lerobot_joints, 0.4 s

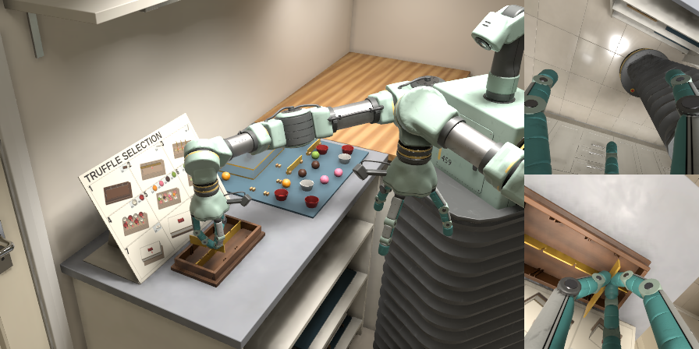R joints 82 14 -71 36 -145 118 123, 658 -196 929, -7 5 -100, 79 61 -3, 0, tips 0 -9 147, 5 3 146, -6 3 146. L joints 114 43 -85 113 -111 128 -62, 409 194 1158, 0 0 -100, 0 -100 0, 142, tips 0 82 147, 71 -41 147, -71 -41 147. Torso joints 379. Base. Camera 1008 903 1786, -35 -79 -50, -92 40 0
{"right_j1.pos": 81.7, "right_j2.pos": 14.0, "right_j3.pos": -70.8, "right_j4.pos": 36.1, "right_j5.pos": -144.5, "right_j6.pos": 118.2, "right_j7.pos": 122.9, "right_grip.pos": 0, "right_thumb_x.pos": 0.0, "right_thumb_y.pos": -9.1, "right_thumb_z.pos": 146.6, "right_index_x.pos": 5.2, "right_index_y.pos": 3.5, "right_index_z.pos": 145.7, "right_middle_x.pos": -6.1, "right_middle_y.pos": 3.3, "right_middle_z.pos": 146.4, "left_j1.pos": 114.1, "left_j2.pos": 43.0, "left_j3.pos": -84.6, "left_j4.pos": 113.0, "left_j5.pos": -110.9, "left_j6.pos": 128.4, "left_j7.pos": -62.3, "left_grip.pos": 100, "left_thumb_x.pos": 0.0, "left_thumb_y.pos": 82.0, "left_thumb_z.pos": 146.6, "left_index_x.pos": 71.1, "left_index_y.pos": -41.1, "left_index_z.pos": 146.5, "left_middle_x.pos": -71.1, "left_middle_y.pos": -41.0, "left_middle_z.pos": 146.5, "t1.pos": 379.4, "forward.pos": 0.0, "left.pos": 0.0, "turn_left.pos": 0.0}

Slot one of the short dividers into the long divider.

{"right_j1.pos": 80.8, "right_j2.pos": 15.0, "right_j3.pos": -70.7, "right_j4.pos": 38.9, "right_j5.pos": -144.4, "right_j6.pos": 117.2, "right_j7.pos": 124.5, "right_grip.pos": 7, "right_thumb_x.pos": -3.0, "right_thumb_y.pos": 9.8, "right_thumb_z.pos": 134.7, "right_index_x.pos": -11.0, "right_index_y.pos": -11.1, "right_index_z.pos": 132.7, "right_middle_x.pos": 9.9, "right_middle_y.pos": -10.3, "right_middle_z.pos": 134.1, "left_j1.pos": 114.1, "left_j2.pos": 42.9, "left_j3.pos": -84.6, "left_j4.pos": 113.0, "left_j5.pos": -110.9, "left_j6.pos": 128.4, "left_j7.pos": -62.3, "left_grip.pos": 100, "left_thumb_x.pos": 0.0, "left_thumb_y.pos": 82.0, "left_thumb_z.pos": 146.6, "left_index_x.pos": 71.1, "left_index_y.pos": -41.1, "left_index_z.pos": 146.5, "left_middle_x.pos": -71.1, "left_middle_y.pos": -41.0, "left_middle_z.pos": 146.5, "t1.pos": 379.4, "forward.pos": 0.1, "left.pos": 0.1, "turn_left.pos": 0.0}
